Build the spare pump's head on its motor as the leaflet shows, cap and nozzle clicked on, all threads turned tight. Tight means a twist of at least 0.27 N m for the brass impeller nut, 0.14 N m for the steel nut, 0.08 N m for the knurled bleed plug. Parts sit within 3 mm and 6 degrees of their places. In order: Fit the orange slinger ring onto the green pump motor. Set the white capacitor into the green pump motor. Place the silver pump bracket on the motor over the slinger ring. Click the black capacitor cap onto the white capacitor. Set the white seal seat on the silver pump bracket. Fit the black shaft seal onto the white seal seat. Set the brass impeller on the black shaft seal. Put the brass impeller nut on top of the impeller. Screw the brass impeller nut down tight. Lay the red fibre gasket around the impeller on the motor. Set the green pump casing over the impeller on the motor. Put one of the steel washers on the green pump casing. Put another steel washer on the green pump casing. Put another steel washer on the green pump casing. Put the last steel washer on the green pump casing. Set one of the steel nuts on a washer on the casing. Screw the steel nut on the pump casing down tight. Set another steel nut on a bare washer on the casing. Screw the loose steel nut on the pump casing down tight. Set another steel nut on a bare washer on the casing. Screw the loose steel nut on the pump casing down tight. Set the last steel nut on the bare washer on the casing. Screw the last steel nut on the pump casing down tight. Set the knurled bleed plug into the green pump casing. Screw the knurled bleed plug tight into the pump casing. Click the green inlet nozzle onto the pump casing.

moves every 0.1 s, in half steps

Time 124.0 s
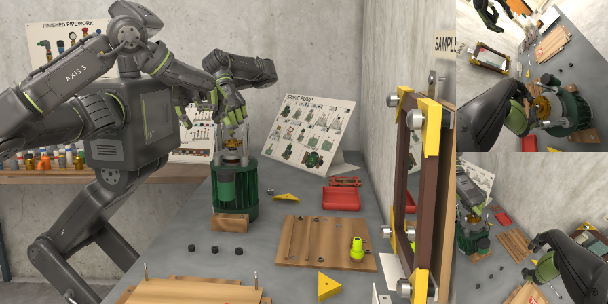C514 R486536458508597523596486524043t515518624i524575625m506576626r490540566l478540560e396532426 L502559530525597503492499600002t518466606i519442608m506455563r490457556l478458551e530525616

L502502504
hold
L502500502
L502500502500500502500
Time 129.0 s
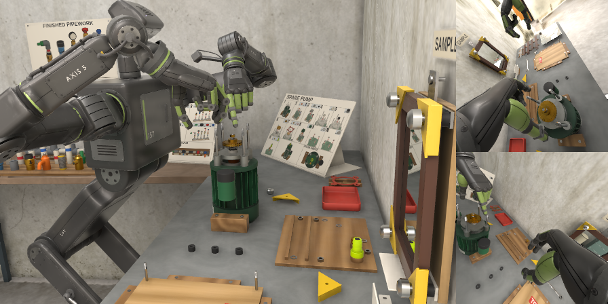C514 R486536458508597523596486524043t515518624i524575625m506576626r490540566l478540560e396532426 L502548530501600501488499599061t515507624i515404626m506457574r490460566l479461560e529524620

L498498504500476500500t500486501i500511500
L498500502500470500500t500490499i500508499
L498500502500462500500t500491499i500510499
L498498504500454500500t500489500i500512500e493462486
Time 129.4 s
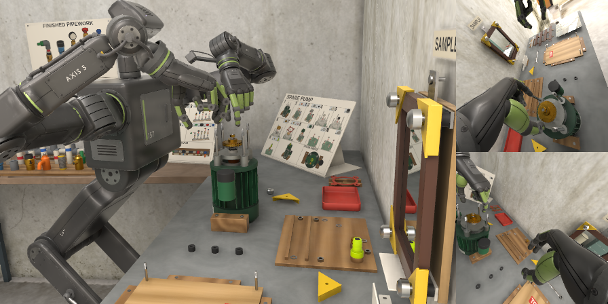C514 R486536458508597523596486524043t515518624i524575625m506576626r490540566l478540560e396532426 L502548530501600502468499595043t515494624i515415625m506457574r490460566l479461560e528520619

L498498504500450500500t500487500i500513500
L498498502500448500500t500488500i500512500
L498500502500448500500t500491500i500512500
L498498502498446500500t500491500i500510500
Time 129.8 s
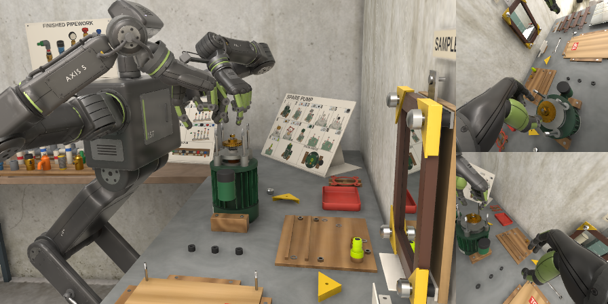C514 R485536458508597523596486524043t515518624i524575625m506576626r490540566l478540560e396532426 L502548530500600501431499573021t515480624i515431625m506457574r490460566l479461560e527512613

L498498502498446500500t500491500i500504500
L498498502500446500500t500496500
L498498502500446500500t500497499i500506499r500500499l500500499e478450457
L498500502500446500500t500497500i500503500r499500500l500499500e466434464
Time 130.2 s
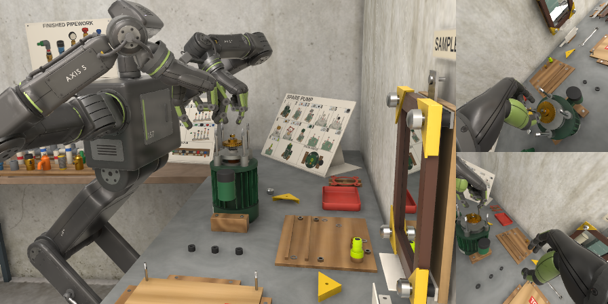C514 R486536458508597523596486524043t515518624i524575625m506576626r490540566l478540560e396532426 L502548530500600500408500540012t515473624i515437625m506457574r490460566l479461559e524503605

L498498504500444500500t500496499i500503499e456426466
L498498504500446500500t501491498i501506498m500500498r500500498l500500498e456436464
L500498502500446500500t500499500i500501500m500500501r501500500l500501500e456444464
L500498502500446500500t500496499i500505499m500500499r500500499l500500499e456450462
